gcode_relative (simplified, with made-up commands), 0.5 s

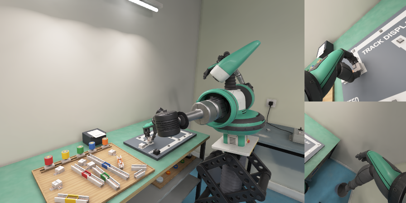R 329 -400 1266, 0 0 -100, 100 0 0, 96, tips 15 -12 123, 21 106 124, 4 106 125, -13 107 122, -28 104 102. L 447 236 879, 0 -2 -100, -100 0 0, 23, tips 15 -29 124, 24 -67 125, 7 -67 125, -11 -43 56, -22 -42 51. Base. Camera -229 1015 1351, 64 -74 -21, -75 -66 3

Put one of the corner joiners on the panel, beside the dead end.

T2 G91 G1 X-0.5 Y-0.7 Z-1.2 A0.0 B0.0 C0.0 S8.6
T2 M100 (thumb) 1.2 0.2 0.0
T2 M100 (middle) -1.1 0.0 -0.7
